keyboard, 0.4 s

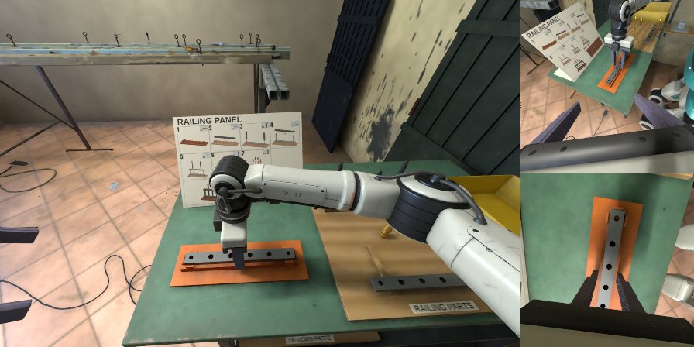R -52 485 272, 0 100 0, 5 0 -100, 44. L -353 295 144, 56 71 43, 61 0 -79, 128. Base. Camera 525, 0 63 78, 100 0 0

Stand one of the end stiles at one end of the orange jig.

R> d2 r14 w1
